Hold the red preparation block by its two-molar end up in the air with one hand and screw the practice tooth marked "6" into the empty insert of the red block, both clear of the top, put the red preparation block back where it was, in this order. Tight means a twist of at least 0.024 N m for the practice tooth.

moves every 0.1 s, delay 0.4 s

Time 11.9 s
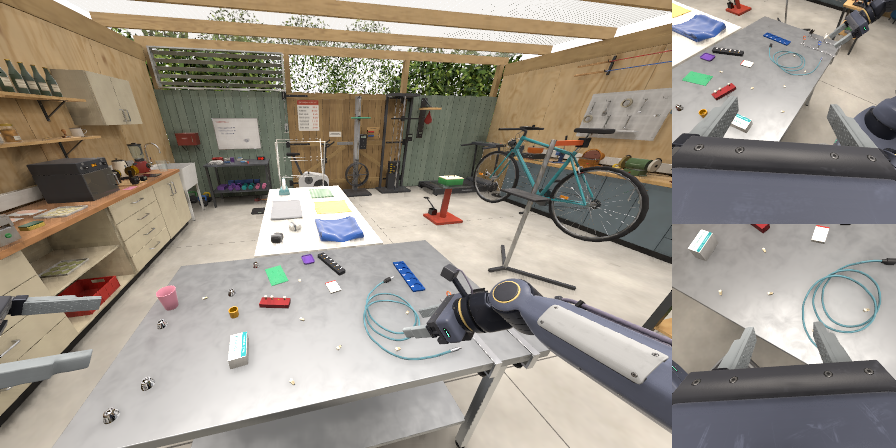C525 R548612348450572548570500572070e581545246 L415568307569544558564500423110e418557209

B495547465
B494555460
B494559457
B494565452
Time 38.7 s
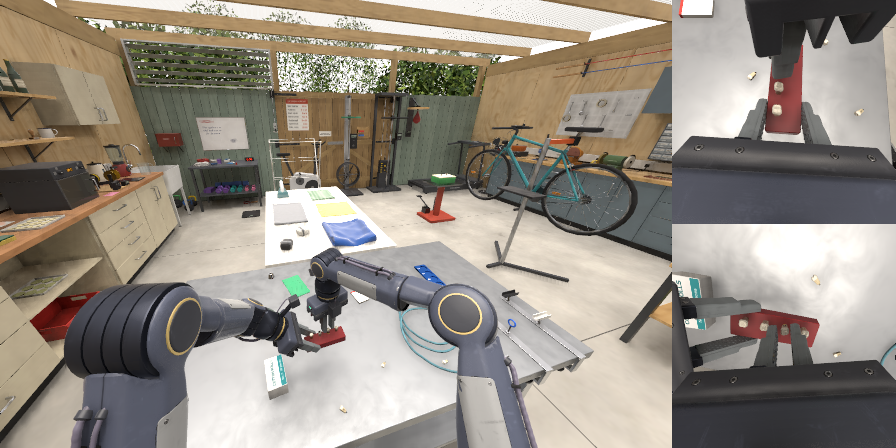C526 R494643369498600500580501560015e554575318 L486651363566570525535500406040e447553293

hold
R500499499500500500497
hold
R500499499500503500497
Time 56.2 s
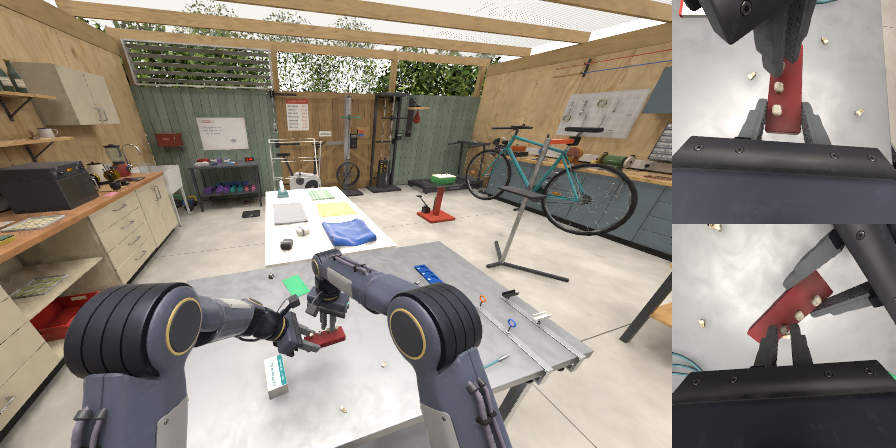C526 R494643369498600500403498524015e534562304 L486650363566570525535500406040e448553293

R500499499501447500500
R500499499501448500500
R501500498501448500500
R501499498501447500500
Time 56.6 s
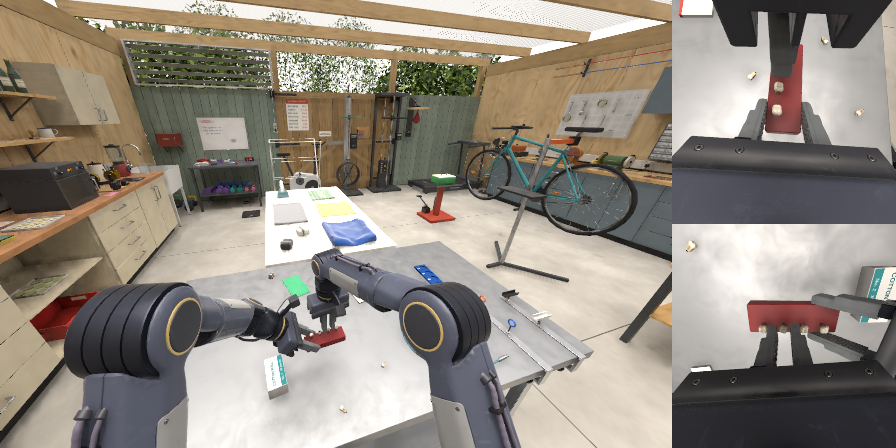C526 R494643369498600500415498447015e539563306 L486650363566570525535500406040e448553293

R500499499501448500500
R500499499501447500500
R500499499501447500500
R501499499501448500500
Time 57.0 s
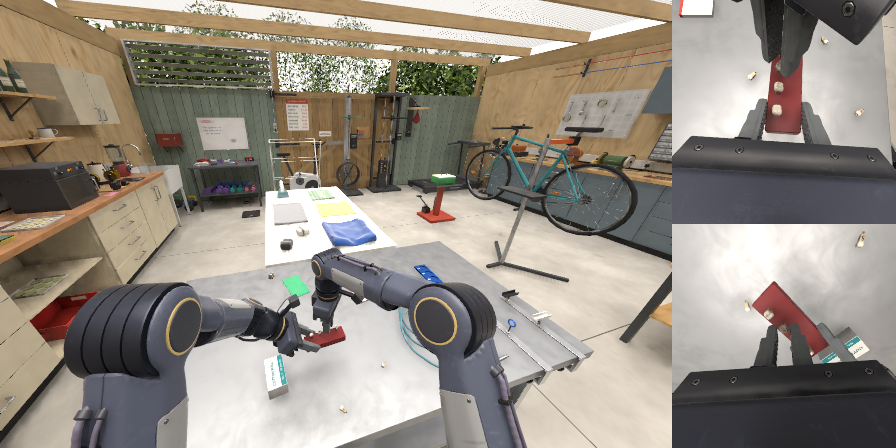C526 R494643369498600500479499402015e543565309 L486650363566570525535500406040e448553293

R501500499501448500500
R500500499501447500500
R500499499501447500500
R500499499501448501500
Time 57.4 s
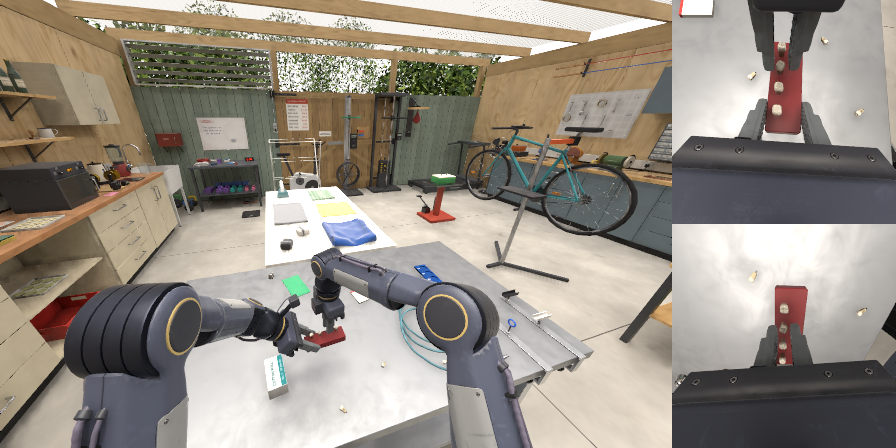C526 R494643369499600500555500416015e547568312 L486650363566570525535500406040e448553293

R501499499501447501500
R501499499501446500500
R500499499501451500500
R500500499501470500500
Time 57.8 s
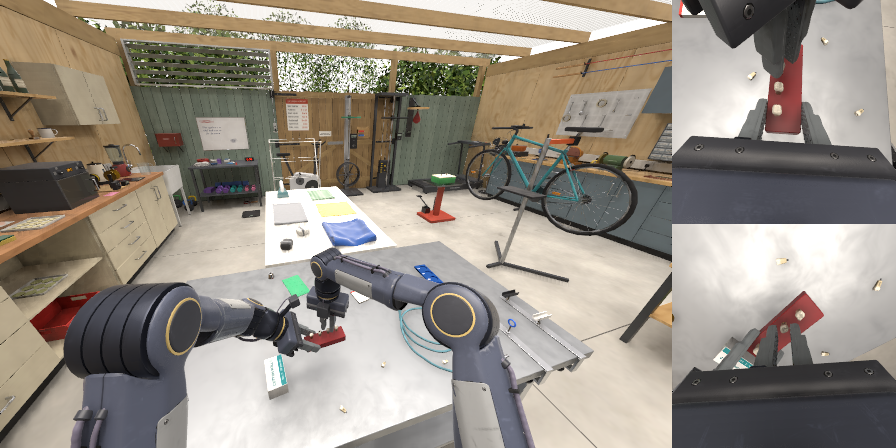C526 R494643369499600500598501480015e550571314 L486650363566570525535500406040e448553293

R500500499501489500500
R500499498500498500500
hold
hold
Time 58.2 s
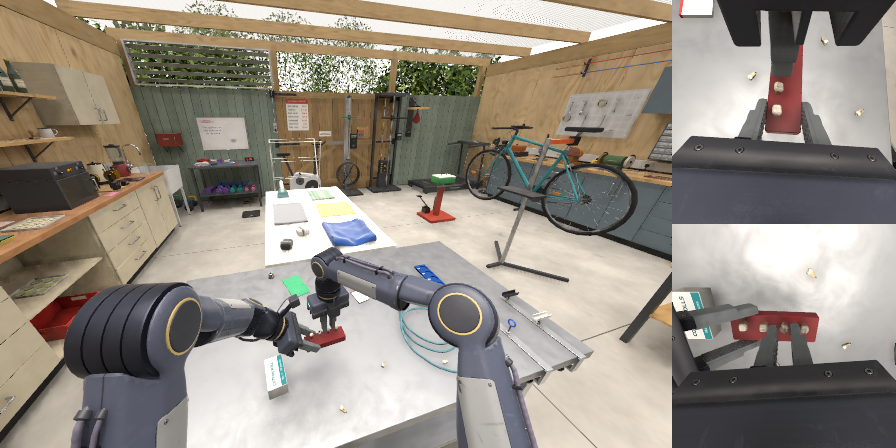C526 R494643369498600500584501554015e553574317 L486650363566570525535500406040e448553293

R500505499
R500509499500500500495
R501507499
hold
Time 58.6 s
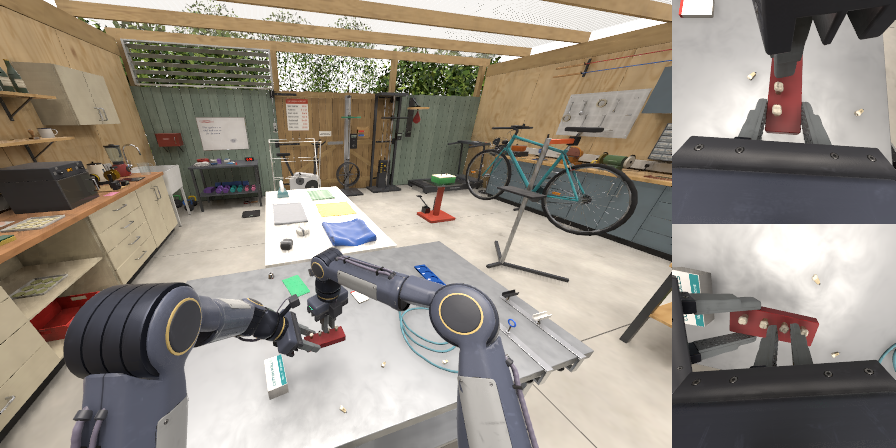C526 R494643369499600500578501562015e554574317 L486650363566570525535500406040e448553293

hold
R500499499500500500496
hold
R500499499500504500500
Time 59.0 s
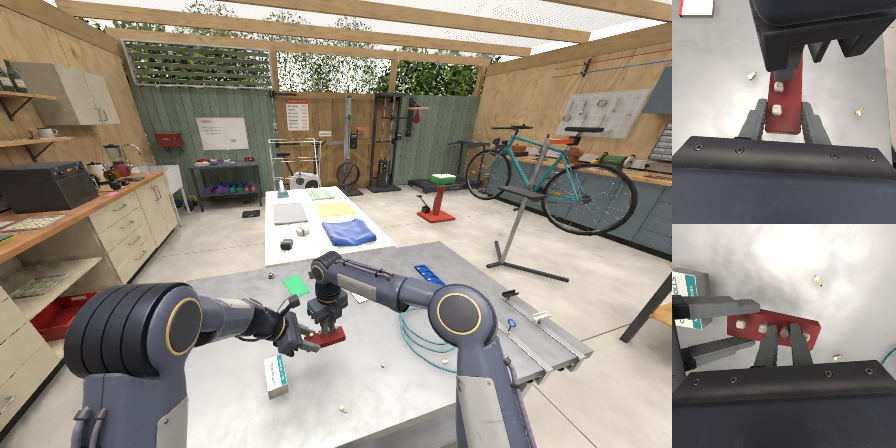C526 R494646369499600500578501562015e554575318 L486650363566570525535500406040e448553293

R501499499500523500497
R501499499500543500500
R500499499500552500500
R500499499500554500500
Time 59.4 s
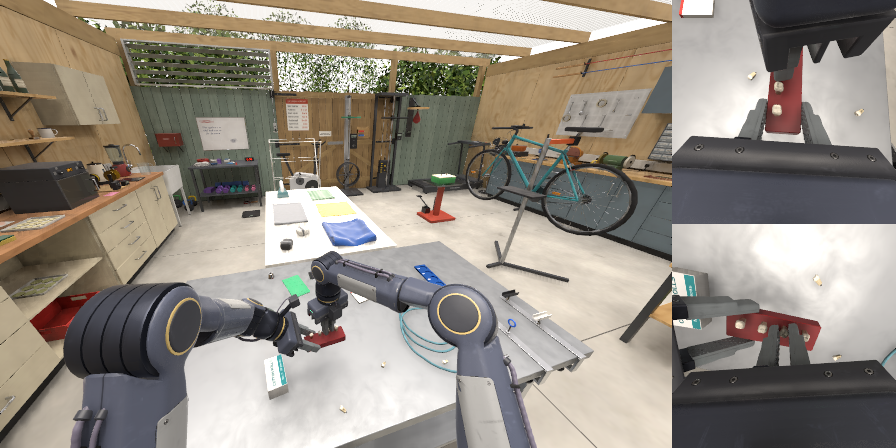C526 R494646369499600500578501562011e554575318 L485650363566570525535500406040e447553293

R500499499499553500500
R501499499499555500500
R501499499500555499500
R501499499500554499500e492496497
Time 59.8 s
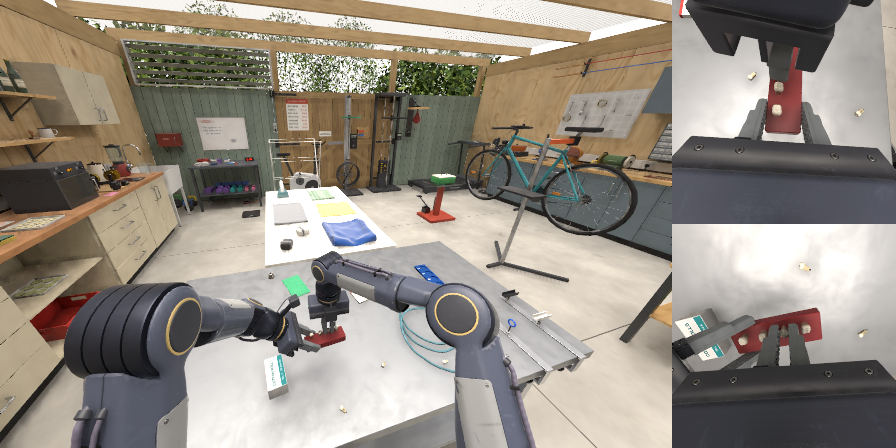C526 R494646369498600500599502513011e552572316 L486650363566570525535500406040e447553293

R500499499499554500500
R501499499499553500500
R501499499500555500500
R500499499500554500500
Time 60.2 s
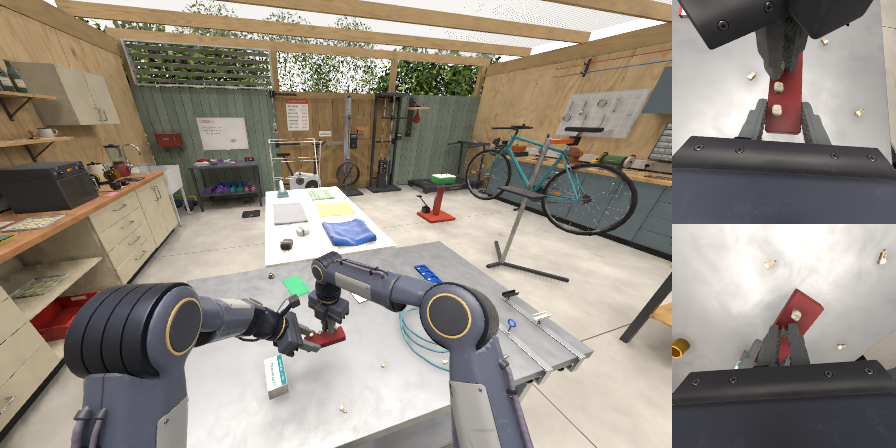C526 R494646369499600500578501438011e548569313 L486650363566570525535500406040e447553293

R500499499499553500500
R501499499499554500500
R501499498499554500500
R501499498500553500500
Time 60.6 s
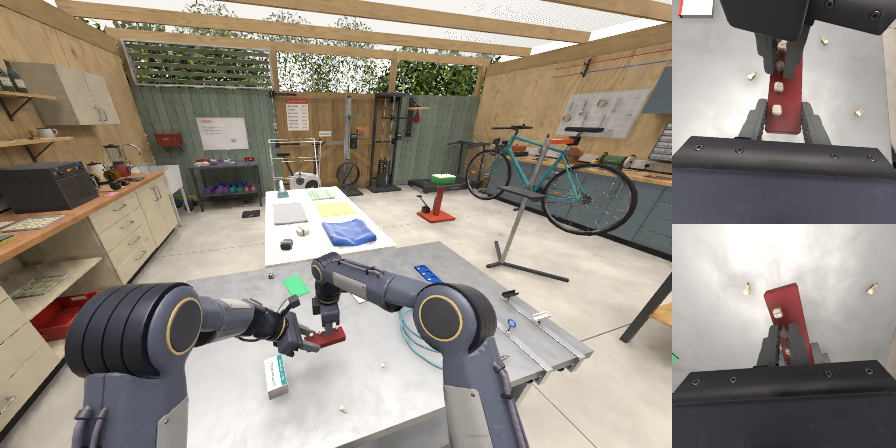C526 R494646369499600500508500400011e545567311 L486651363566570525535500406040e447553293

R500499499500554500500
R500499499499553500500
R500499499499554500500
R501499499499553500500
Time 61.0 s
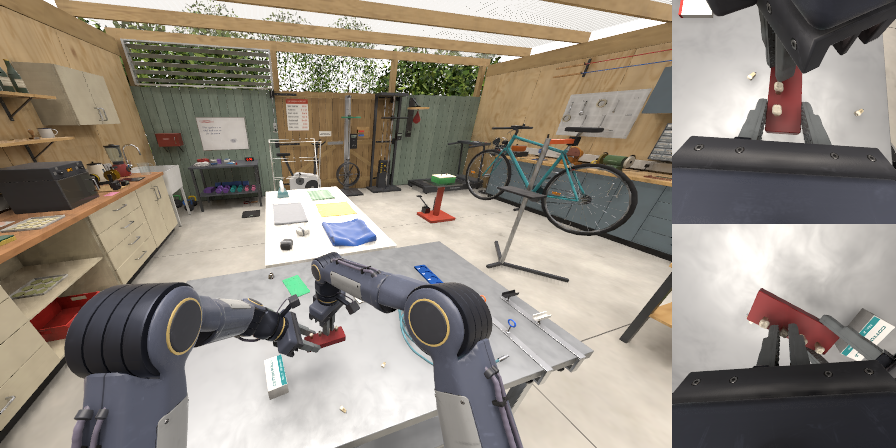C526 R495646369499600500433499426011e540565308 L486651363566570525535500406040e448553293

R501499498500554500500
R500499498500549500504
R500499499500532500500
R500499499500511500500
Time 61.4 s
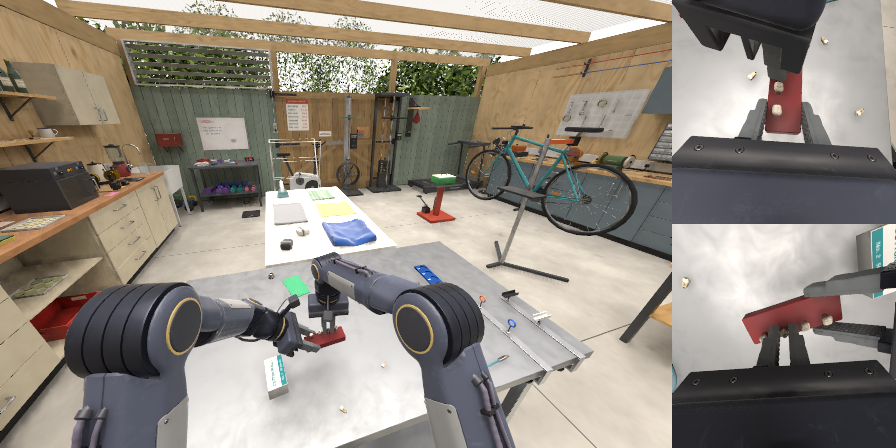C526 R494646369499600500400499497011e535563305 L485651363566570525535500406040e448553293

hold
R501498499500499500500
R501494499500494500500
R501490499500486500500
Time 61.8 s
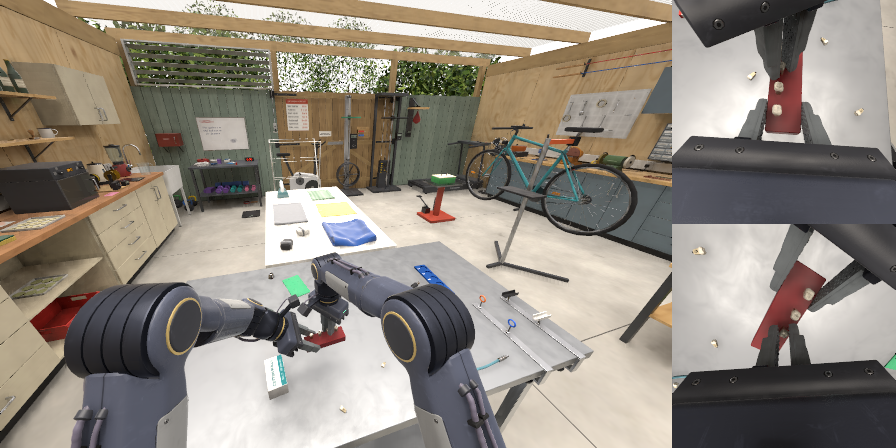C526 R494646369499600500420499560015e530563303 L485651363566570525535500406040e448553293

R501492499500469500500
R500497499501454500500
R501499499501447500500
R501499499501444500500
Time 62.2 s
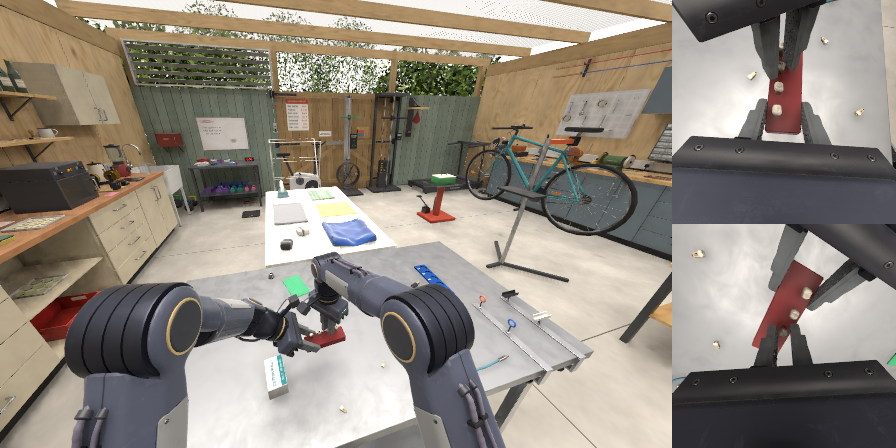C526 R494646369499600500420499560015e531562303 L486651363566570525535500406040e448553293

R501499499500446500500
R500499498500445500503
R500499499501445500500
R500499499501446500500
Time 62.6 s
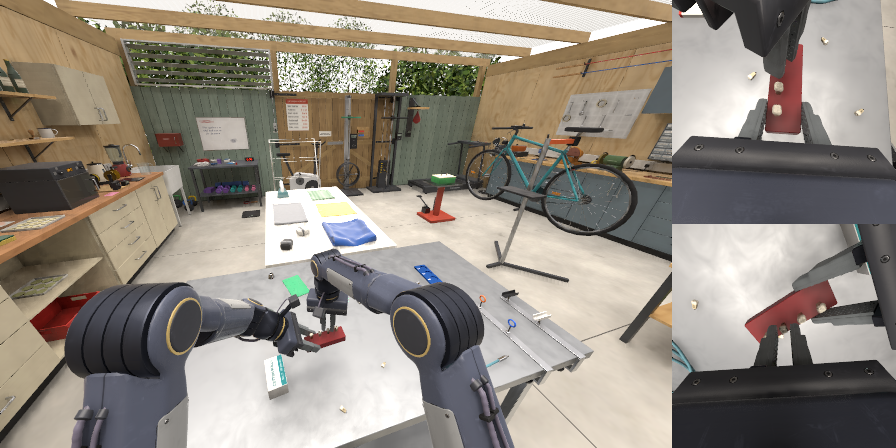C526 R494643369499600500401499511015e535563304 L486651363566570525535500406040e448553293

R500499499501445500500
R501500499501445500500
R501500498501445500500
R500499498500445500500
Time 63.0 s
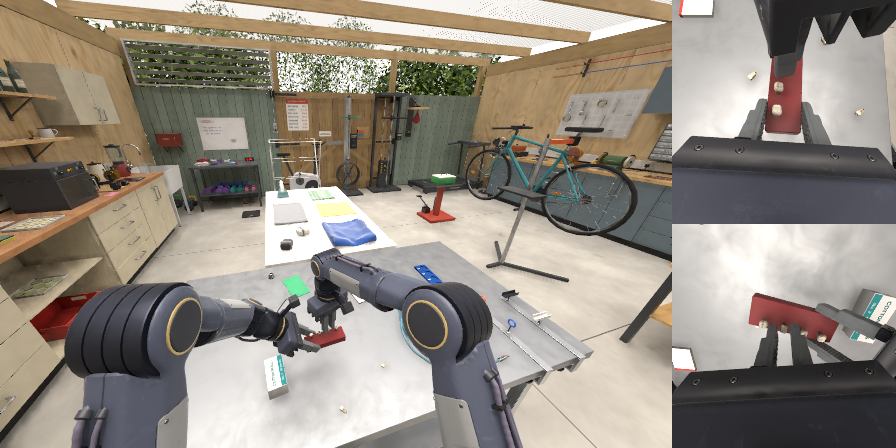C526 R495643369499600500431499427017e540564307 L486651363566570525535500406040e448553293

R500499499500445500500
R501499500501449500500
R501499499501468500500
hold
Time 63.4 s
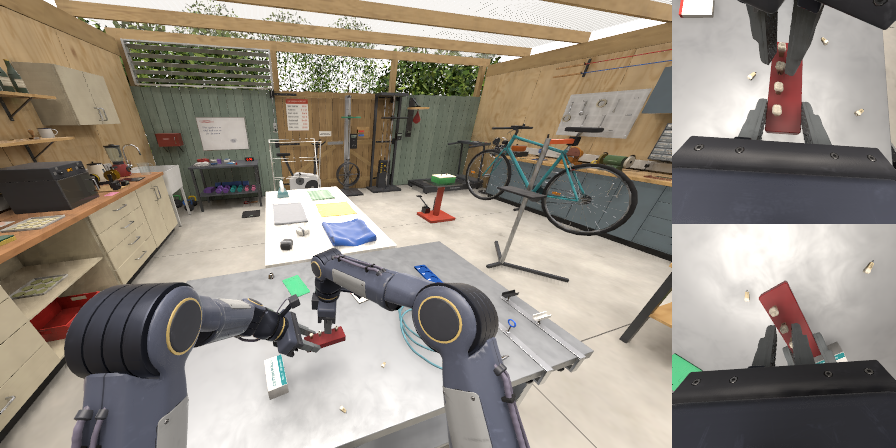C526 R495643369499600501507501400018e545566310 L486651363566570525535500406040e448553293

hold
hold
R499505499
R499510498500500501495
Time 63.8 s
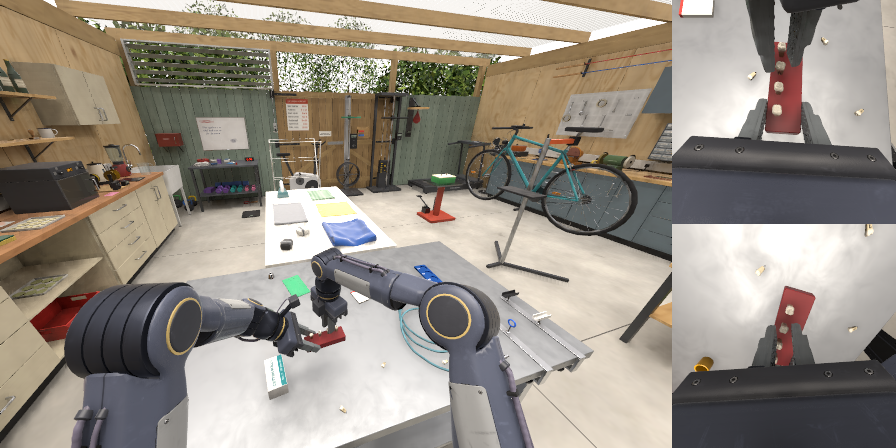C526 R495643369499600500568501427018e548568313 L485651363566570525535500406040e447553293

R500508498
hold
hold
R501499499500500500496
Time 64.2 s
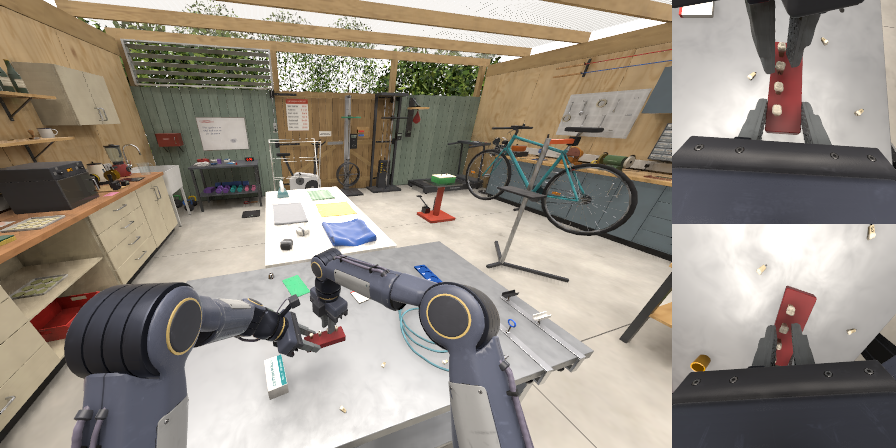C526 R494644369499600500569501428018e548569313 L485651363566570525535500406040e447553293

hold
R500499499500504500500
R500499499500521500500
R500499499499539500497
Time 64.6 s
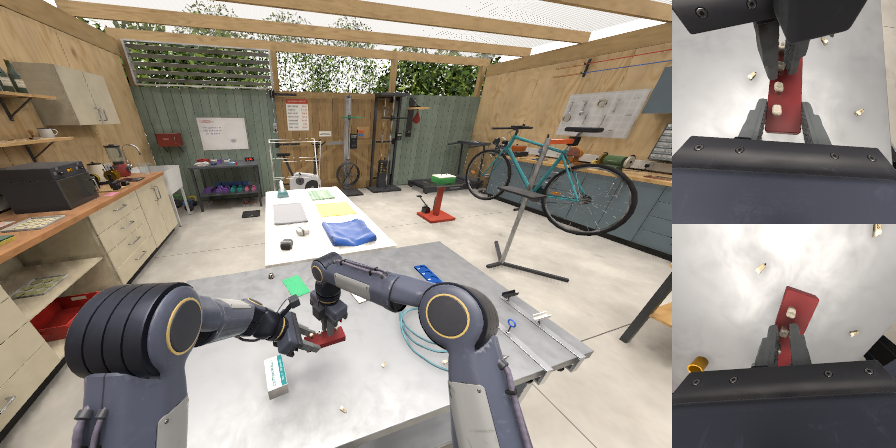C526 R494646369498600500569501428013e548569313 L486651363566570525535500406040e448553293

R501499499499547500500
R501499499499550500500
R501499499499550499500
R500499499499550499500
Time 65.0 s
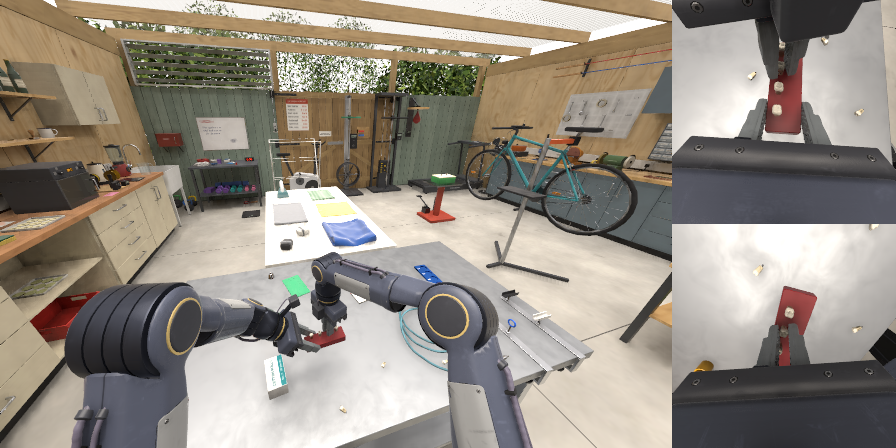C526 R494646369498600500559501419011e547569313 L485651363566570525535500406040e447553293

R500499499499550500500
R501499499499550500500
R501499498499549500500
R500499498499549500500
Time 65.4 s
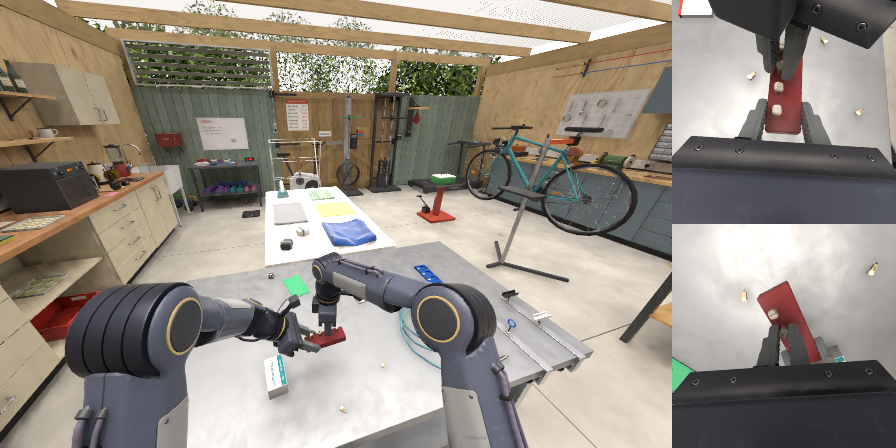C526 R494646369498600500490499401011e543566310 L486651363566570525535500406040e448553293

R500499498499549500500
R500499499499550500500
R500499498499549500500
R500499498499550500500
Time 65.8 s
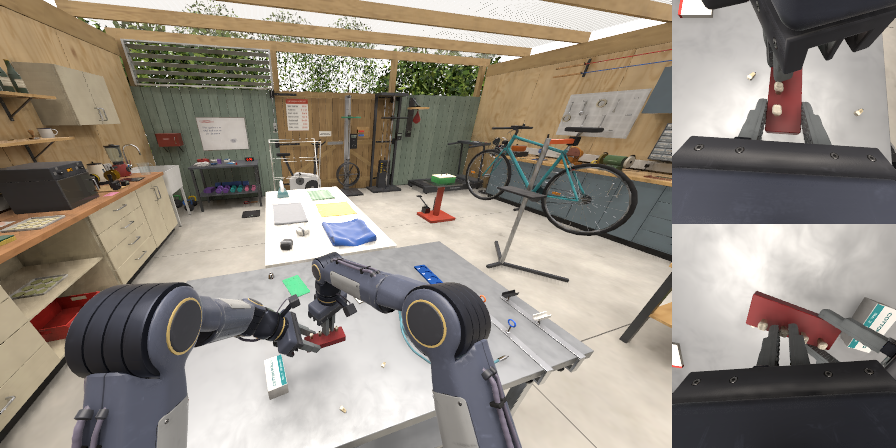C526 R494646369498600500425498434011e539564308 L486651363566570525535500406040e448553293

R500499498499549500500
R500499498499546500504
R500499498499528500500
hold
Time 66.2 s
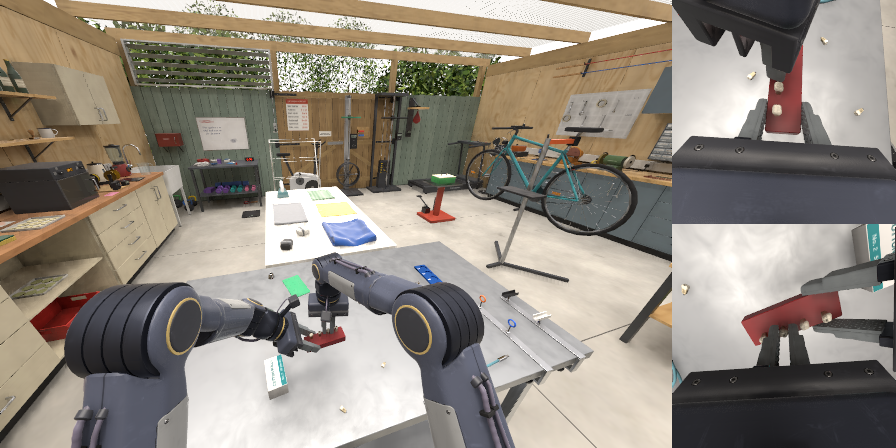C526 R494646369498600500400498503011e535563305 L485651363566570525535500406040e448553293

R500499499500501500500
R501498499500499500500
R501494499500494500500
R501490499500486500500
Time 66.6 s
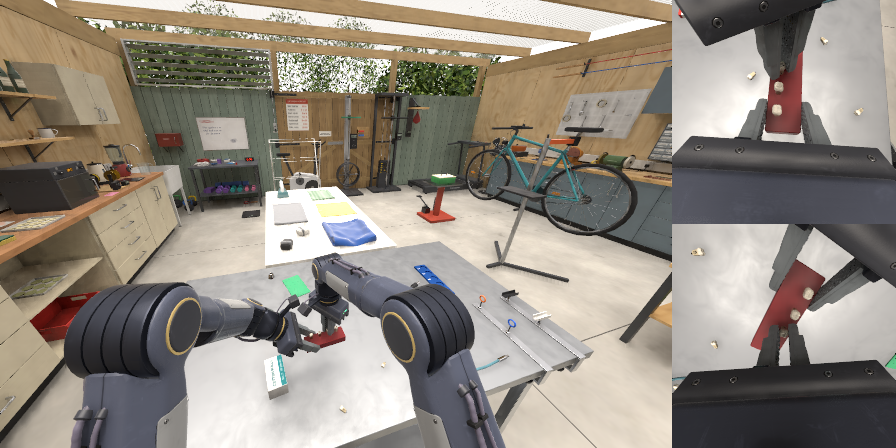C526 R494646369498600500420499560015e530562303 L485651363566570525535500406040e448553293

R501492499501472500500
R501496499501459501500
R500499499501452501500
R500499499501451500503
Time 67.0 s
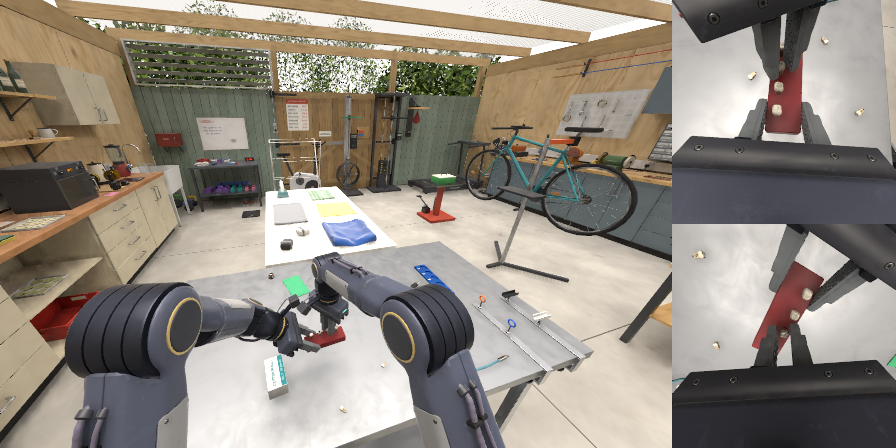C526 R494645369498600500419499558015e531562303 L486651363566570525535500406040e448553293

R500499499501451500500
R501499499501452500500
R501499499501451500500
R501499499501451500500
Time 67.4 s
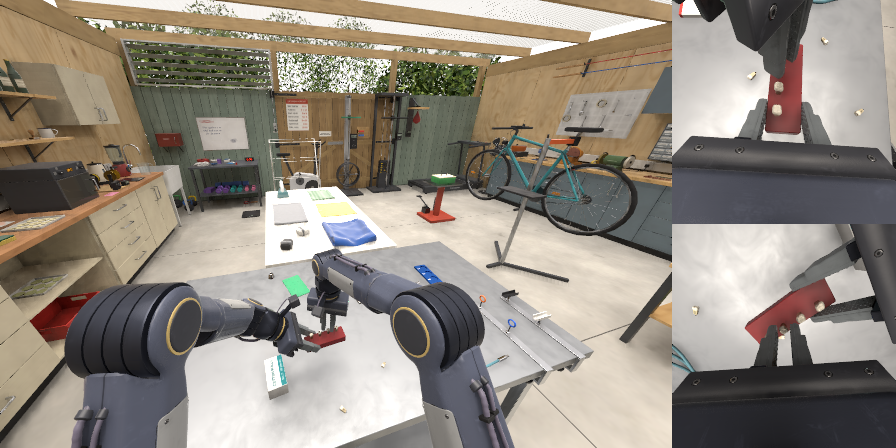C526 R494643369498600500400498507015e535562304 L486651363566570525535500406040e448553293

R500500499501451500500
R500500499501451500500
R500499499501452500500
R501499499501454500500
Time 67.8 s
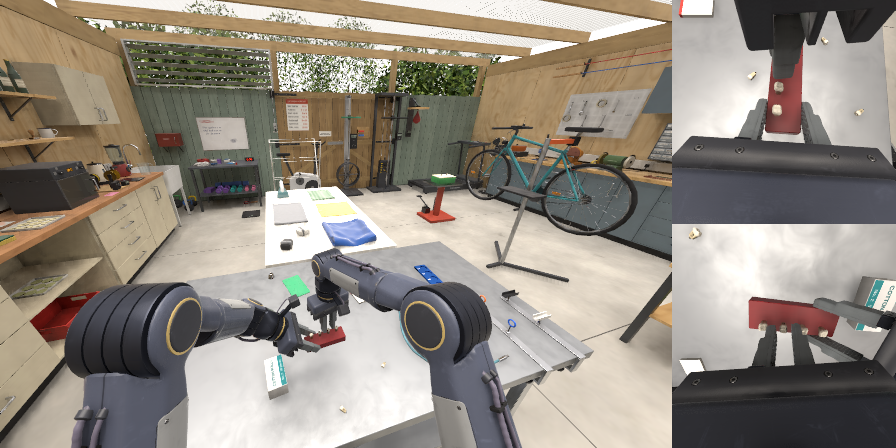C526 R494643369498600500421498438018e539564307 L486651363566570525535500406040e448553293

R501499498501471500500
hold
R500499499
R500500499500500500500
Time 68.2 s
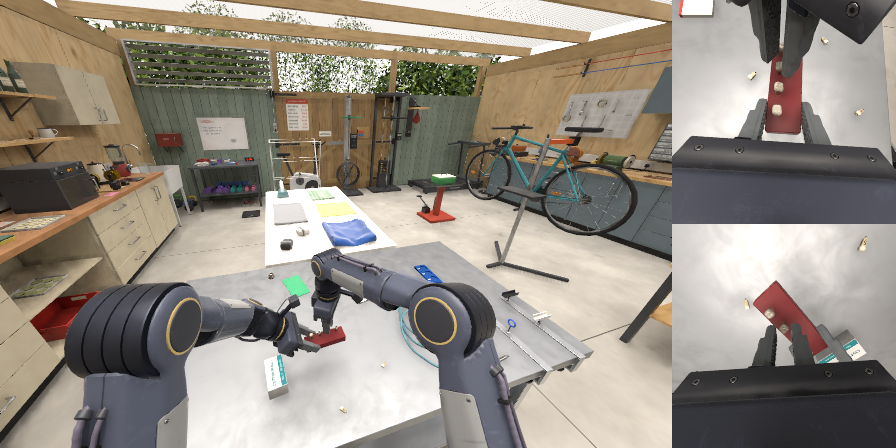C526 R494643369498600500483499402018e543566309 L486651363566570525535500406040e448553293

hold
hold
R500504499500500501500
R500509499500500501495
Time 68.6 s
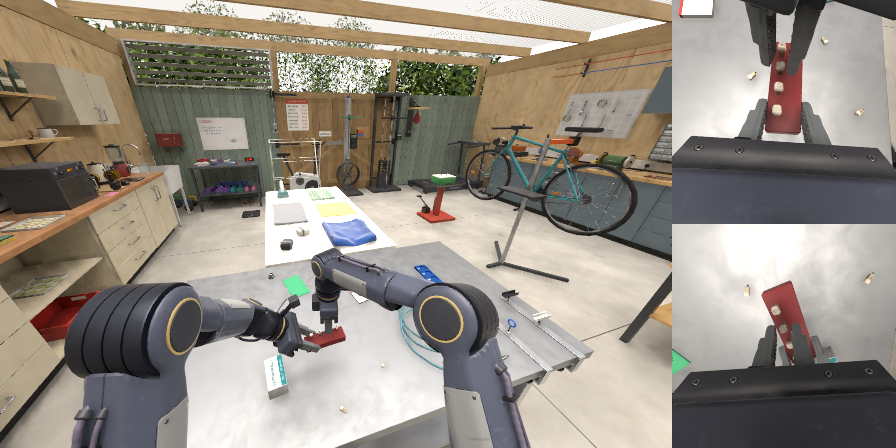C526 R494643369498600500508500400018e545566310 L486651363566570525535500406040e448553293

R501508499
hold
hold
R500499498500500500496
